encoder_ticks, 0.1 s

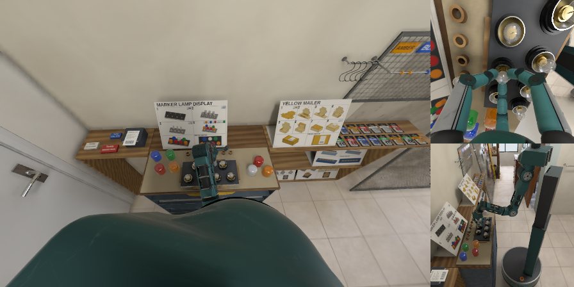R joints -39 9 108 -20 -81 -153, 414 220 78, 1 0 -100, -99 -14 -1, 20, tips 0 -18 154, 16 9 154, -16 9 154. Torso joints 798. Base. Head 25 55. Camera 94 30 801, 51 25 -82, 43 -90 0
1608,2149,3280,1826,1122,311,20,0,-18,154,16,9,154,-16,9,154,798,0,0,2048,2338,2677

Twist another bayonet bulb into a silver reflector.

1608,2147,3278,1825,1122,315,3,0,-1,142,-7,-4,137,8,-5,136,797,0,0,2048,2337,2677
